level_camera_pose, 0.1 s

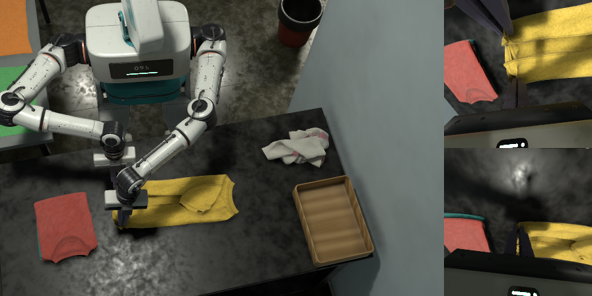R -214 1821 714, 0 97 -25, 99 3 13, 6. L -190 1822 587, -15 98 -16, 98 17 13, 3. Base. Camera 1882, 7 90 43, 100 -7 0
R447955429500597475599503513006 L453956397485598484598517513003 B500500500

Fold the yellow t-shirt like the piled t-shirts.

R443953428498597476599505513006 L449953396480597484597522512000
